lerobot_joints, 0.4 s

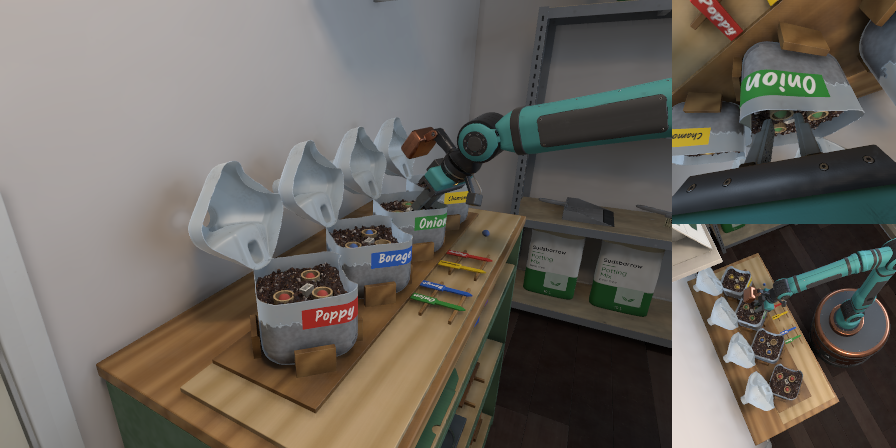R joints -7 -9 113 -8 37 13, 700 57 133, 64 -1 -77, 2 100 0, 29. Camera 124 787 436, 73 -59 -36, -64 -77 -2
{"j1.pos": -6.8, "j2.pos": -8.8, "j3.pos": 112.7, "j4.pos": -8.2, "j5.pos": 36.6, "j6.pos": 12.6, "grip.pos": 26}

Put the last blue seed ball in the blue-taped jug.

{"j1.pos": -5.5, "j2.pos": -9.6, "j3.pos": 111.9, "j4.pos": -6.0, "j5.pos": 38.0, "j6.pos": 9.4, "grip.pos": 26}
